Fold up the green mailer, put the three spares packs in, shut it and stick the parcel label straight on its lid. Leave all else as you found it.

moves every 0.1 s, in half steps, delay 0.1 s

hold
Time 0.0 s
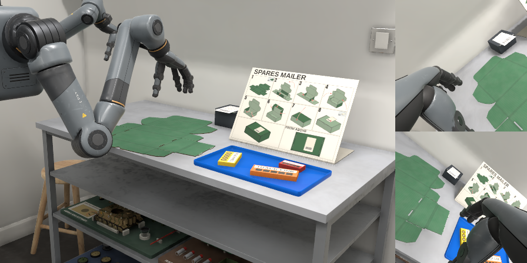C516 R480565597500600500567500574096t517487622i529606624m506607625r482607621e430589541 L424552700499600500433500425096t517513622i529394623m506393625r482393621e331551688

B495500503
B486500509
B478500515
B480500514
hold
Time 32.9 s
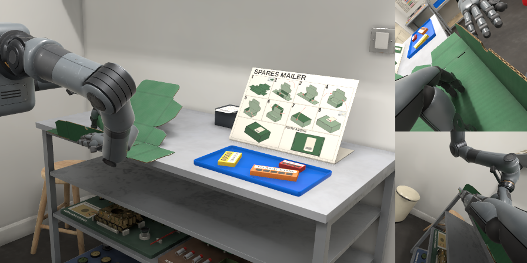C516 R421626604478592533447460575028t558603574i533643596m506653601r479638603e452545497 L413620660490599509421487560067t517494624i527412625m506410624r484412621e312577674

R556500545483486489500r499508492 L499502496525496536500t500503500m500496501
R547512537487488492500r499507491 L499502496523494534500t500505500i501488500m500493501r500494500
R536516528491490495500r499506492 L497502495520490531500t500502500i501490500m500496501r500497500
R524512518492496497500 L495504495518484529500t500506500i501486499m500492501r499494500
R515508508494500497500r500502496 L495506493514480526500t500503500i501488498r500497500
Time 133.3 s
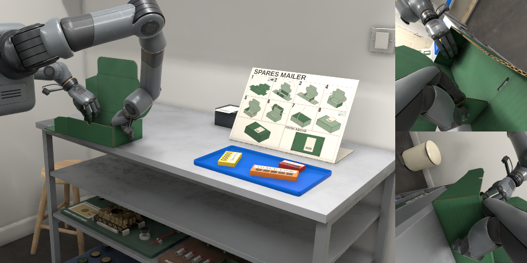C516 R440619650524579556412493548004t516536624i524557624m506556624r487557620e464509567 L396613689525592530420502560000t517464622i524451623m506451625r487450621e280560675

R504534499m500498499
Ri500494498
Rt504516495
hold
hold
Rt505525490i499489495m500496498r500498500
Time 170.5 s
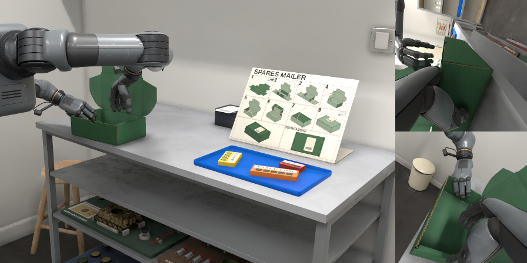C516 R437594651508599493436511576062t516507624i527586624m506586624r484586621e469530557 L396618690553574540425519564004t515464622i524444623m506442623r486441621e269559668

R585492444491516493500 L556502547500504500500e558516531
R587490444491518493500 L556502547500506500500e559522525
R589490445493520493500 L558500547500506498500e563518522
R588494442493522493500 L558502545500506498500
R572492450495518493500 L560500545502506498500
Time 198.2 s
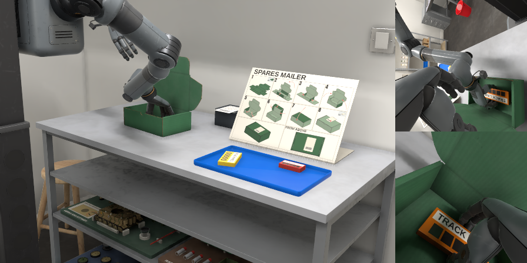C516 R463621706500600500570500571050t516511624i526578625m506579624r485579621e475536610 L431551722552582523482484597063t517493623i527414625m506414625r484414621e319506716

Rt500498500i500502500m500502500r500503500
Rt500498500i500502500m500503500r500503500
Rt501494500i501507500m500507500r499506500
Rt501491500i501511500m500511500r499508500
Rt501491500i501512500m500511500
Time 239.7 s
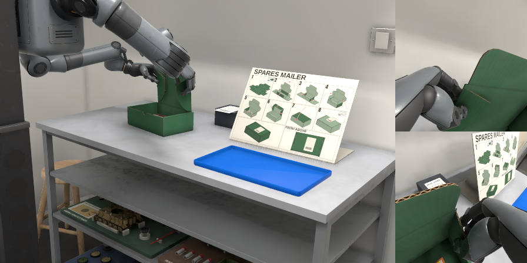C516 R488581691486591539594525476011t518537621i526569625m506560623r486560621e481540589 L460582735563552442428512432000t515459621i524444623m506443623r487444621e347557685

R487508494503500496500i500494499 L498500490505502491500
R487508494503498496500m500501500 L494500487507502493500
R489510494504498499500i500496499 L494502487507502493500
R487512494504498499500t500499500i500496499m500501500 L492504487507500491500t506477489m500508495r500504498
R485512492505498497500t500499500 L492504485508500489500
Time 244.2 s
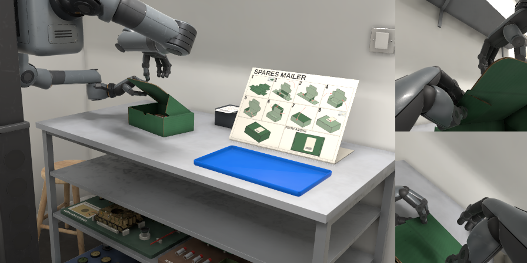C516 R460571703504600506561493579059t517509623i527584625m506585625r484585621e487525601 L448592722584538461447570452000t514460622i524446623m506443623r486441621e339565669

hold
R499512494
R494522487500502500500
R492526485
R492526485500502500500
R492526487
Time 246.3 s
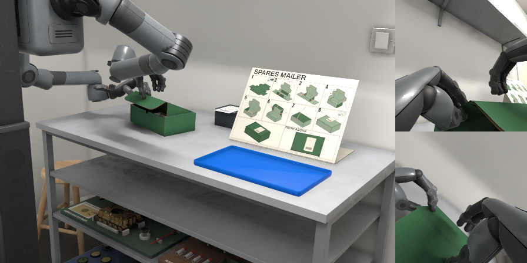C516 R456587698519595524560470574056t516507623i527580625m506580625r484580621e483535594 L448594722584538462447570452000t513464623i524450622m506444622r486438622e340565669

R504518501509500493500t502508500i500495499m500497499
R504516501507500493500t503520497i499488498m500493498 Li500500499
Rt504532493i499482496m500489497 Lt511469485
Rt504531492i499484496
R502508500502500498500t502495501i500505501m500504501
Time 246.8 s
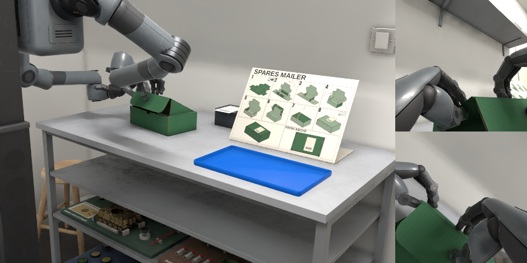C516 R456589698523593529558463572030t515524622i526570624m506571623r485575621e482537594 L448594722584538462447569451000t514463623i524448622m506444622r486441621e340565669

Rt501486503i501508502m500507502 Li500503500m500511494r500505498
Rt501481504i501509502m500508503 Lr500505498
Rt500487502i501506501m500503501
Lr500504498
Ri500501500m500499499
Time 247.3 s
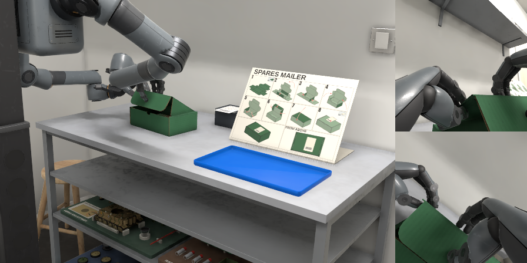C516 R456590698524592530558462572044t517516624i526577625m506576625r485575621e482537594 L448594722584538462447569451000t515462623i524448623m506444622r486442620e340565669

Rt500501500i500499500r500498500
R506504503502500498500t500511499i500494499m500497499r500495500
R509504505507498495500t500512499
R515504506511494492500
R517506507514492490500 Lt509471486i500504498r500503499
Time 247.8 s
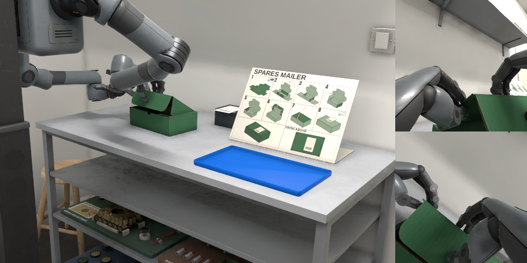C516 R457590699525591533556458571043t516515624i526575625m506574624r485571621e482537593 L448593722584538462447569451000t515462622i524447623m506444622r486442620e340565669

R517506509514494490500r500498499 Lt509469485i500507497m500514493
R517506509514494490500t502508499
R513506508511494492500
hold
hold
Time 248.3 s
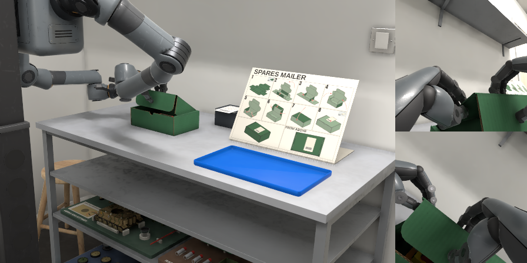C516 R460591700530584544548446570038t517518624i526573624m506573624r485570620e483537591 L448593722584538462447569451000t516461623i524446623m506443622r486442620e340565669

hold
R508506503507496497500 L496508497500492500500t507470485r500502499
R510512501511492494500 L495510495502486498500e487506478
R510516498511490492500 L493512493503484496500e481506479
R509516497511490494500 L495512493503484494500e482504483
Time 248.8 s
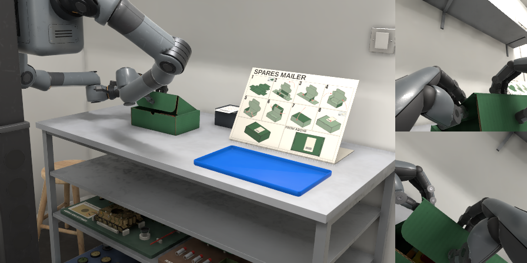C516 R461592700531581550543442569038t517519624i526573624m506573624r485570620e483537590 L448594722587537469451571449000t515461622i524446623m506443622r486441620e339566667

R505518497507494495500 L495516495505490495500e492502489
R501520496505498497500 L494518497507496495500m500515492r500502500e503500496
R501520496505500497500i500498500 L494520497507498495500e508500499
R500520498505500497500 L494520497505500495500e510500498
R500514500 L496514499502500498500
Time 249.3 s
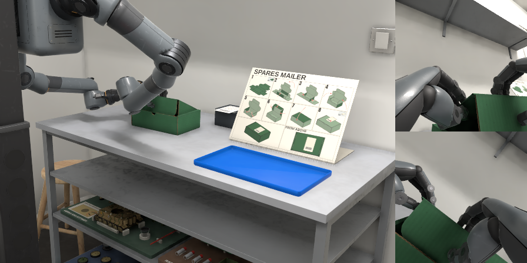C516 R461596699532577556538436567038t518519624i526574625m506574624r485571621e482538588 L447597720592533477460578452000t515461622i524447623m506443623r486440620e338566664

Rt500505499 L498510502500500500500
hold
hold
L497506504t506477490i500505498m500512493r500503499
L495506505t502492497i500502499m500504498r500501500e489498508
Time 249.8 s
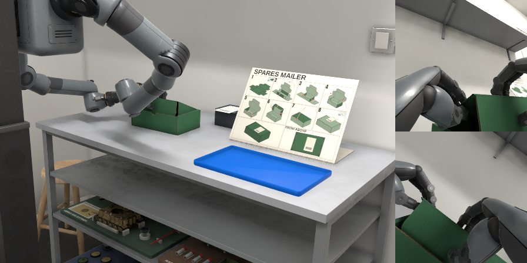C516 R460597699532576556538435566039t517519623i526574625m506574624r485571621e482539588 L447597720592532477461579453000t515461622i524447623m506443623r486440620e340567664

Lt500501500i500499500m500499500r500499500e484496514
Rt499507499i500497499m500498500 L493504505t500501500i500499500r500498500
L493502505t500502500i500498500m500498500r500498500
L491500507i500498500m500498500r500498500
Ri500497500 L475496516t501505499i501494500m500495500r499494500
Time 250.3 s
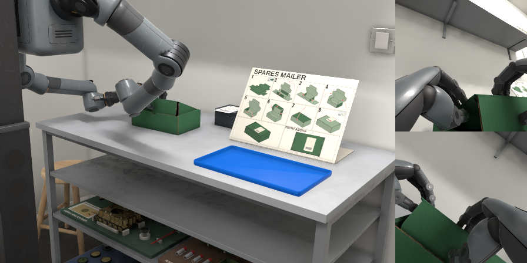C516 R460597699532576556538435566038t517519623i526574624m506573624r485571621e482539588 L445598721592532477461578452008t514466623i524444624m506440623r486438621e337566666

L455492528t502508500i501490501m500491501r499494500
R502502500 L443484532t502508500i501492501m500493501r500496500
L440474533t502504501m500497501r500500501
L444456534m500502500r500501500
R502502500498498502500 L456442534i500499500m500502500
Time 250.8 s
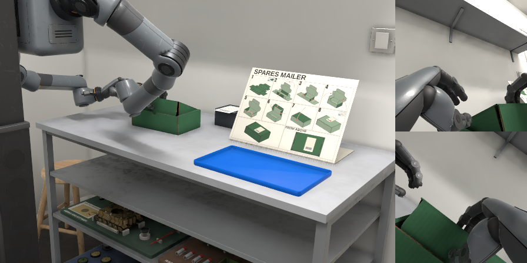C516 R461597699532576556538435566038t517519623i526574625m506574624r485571621e482539588 L432593729592533477460578452024t517473623i525435624m506432624r486433621e330565667

R508504501489492506500t500506500 L499438534
R512504500480484511500t500505500r500499500e527462496 L538444532
R509504497472486514500t500501500i500499500m500499500e528458500 L539464520
R503506494467496515500t500498500i500501500m500501500r500501500e519468507
R493506493465500517500t500496500i500502500m500502500r500503500
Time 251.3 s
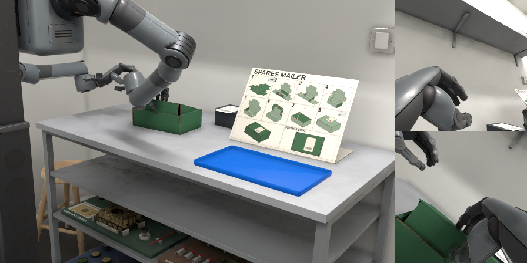C516 R462598698521587545537450579035t517522623i526573625m506573624r485570621e486533587 L434580736592533477460578452023t517473624i525434624m506434624r486433621e327563672

R489504492467500515500t500499500i500499500m500499500r500501500 L496498499
R489508490476498511500t500499500i500499500m500499500
R493516491485500506500t500496500i500503500m500501500r500503500
R497518493489500504500t500491500i501510500m500508500r499512500
R497518495491500505500t500497500i500505500m500503500r499506500
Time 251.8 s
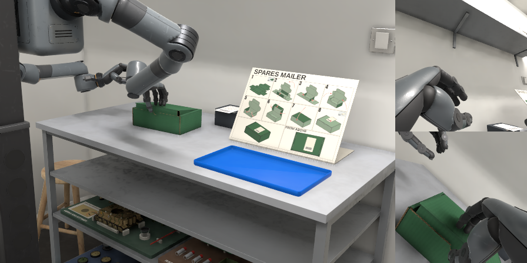C516 R460601695512596525541473587042t517517623i526576625m506577625r485573621e488528590 L434580736592532477460578452023t517473624i525434624m506434624r486433621e327563672

R496516497t500495500i501506500m500507500r499508500e501496508
R498516498496500501500t500495500i500504500m500508500r499506500e499498508
R498514500m500509500
R498514500498500502500t500496500m500507500
R498516498498500502500
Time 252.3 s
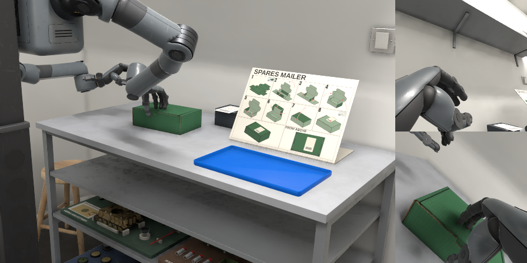C516 R459605695510597521541477588061t517509624i527585625m506588624r484585621e488528592 L434580736592532477460578452023t517473624i525434624m506434624r486433621e327563672

R500514498496500501500m500501500
Rm500499500
R500510500
Rm500497500
Rm500496501
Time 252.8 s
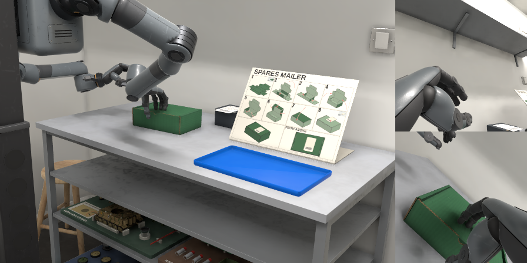C516 R459606694509598520541478588064t517508624i527586625m506590624r484585621e488529592 L434580736592532477460578452023t517473624i525434624m506434624r486433621e327563672

hold
Ri500499500m500495501
Rm500494501
L502502502
Rm500493500
Rm500493500
Rm500492500
hold
R499488496m500491500 L504496499504504511500t500498499r500501500
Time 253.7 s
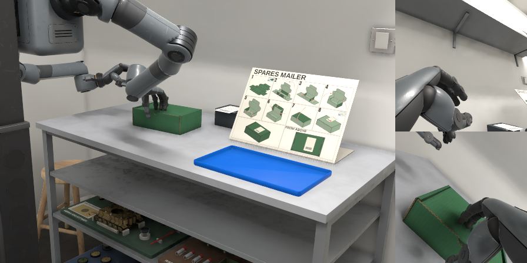C516 R459606695510597520541477588062t517508624i527585624m506589624r484585621e487529592 L434580736592532477460578452023t517473624i525434624m506434624r486433621e328563672

R497448493e519466495 L509488493510510526500t500494499i500503500m500501500
R511420496502502498500t500506500i499494500m500497500r501494500e526456486 L514488490516516539500t500498500i500501500m500499500
R533424493511504494500t500511500i499488500m500496500r501489500e522464473 L518496489521518548500t500495499i500502499m500501500
R562446491520508489500t500512500i499488500m500491500r501488500e516478458 L524504491522520554500t500503500i500499500
R588464491527512484500t500511500i499489500m500488500r501489500e509492451 L528506492524520554500
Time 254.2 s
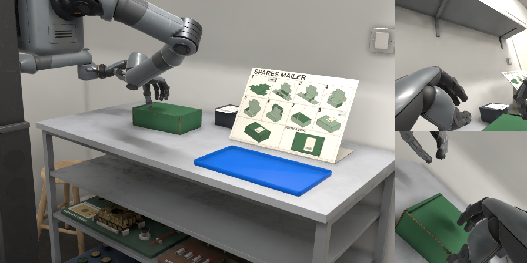C516 R462593693512597523542474587051t517512624i527580625m506580624r484580621e492522589 L436580734577558473436569466018t517469623i525435624m506434624r486434621e319555683

R602476493531512480500t500508500i500495500m500495500r500495500e506502450 L528508492524520554500t500504501
R604480494534512479500t500503500i500496500m500496500r500496500e501506456 L526510492524520554500
R604478494534512479500t500503500e499504464 L524510491524520554500
R602478491533514481500i500498500e498506471 L524510491524520554500
R604480492533514481500t501510498i500494499m500496499e495512479 L526510492524520554500
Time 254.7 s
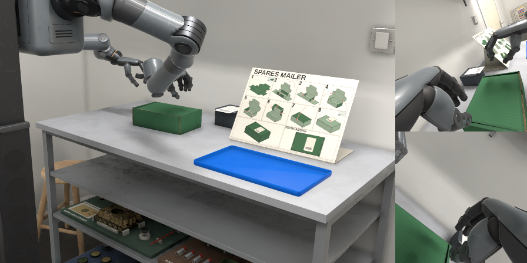C516 R488584692532583545544445571029t517523624i526569625m506570625r485570621e493522577 L442583732533592479406533494021t517472624i525435624m506435624r486434621e324535706

R602482493534512479500t500502500i500499500m500499500e494514489 L530510490524520554500
R595494498527512484500t500499500i500501500e493514503 L523508493518514543500
R578516504515510492500e493514517 L511504496509506520500
R557544511500506502500m500501500e492518527 L500500500503502505500
R533572521484502514500e491518535
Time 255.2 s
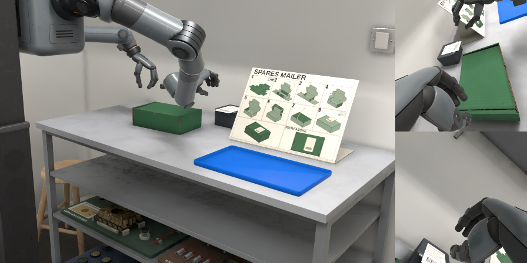C516 R515582691548565559541424550025t517526623i525568624m506568624r485569621e492525575 L447586731492599493401493510021t517472624i525434624m506435624r486434621e341527713

R517566519480500515500 L496500499
R509534509488500510500
hold
hold
hold
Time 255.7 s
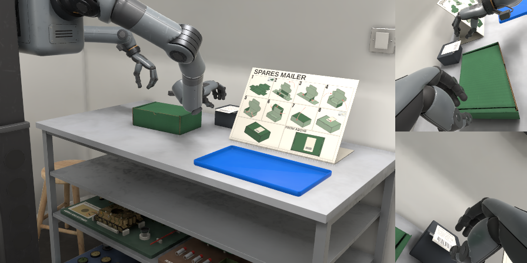C516 R520594695542574552548433557027t517525623i525568624m506568624r485569621e490528581 L446586731492600494401493510021t517472624i525434624m506435624r486434621e341527713

hold
hold
R498500500
R498498498 L500498498
hold
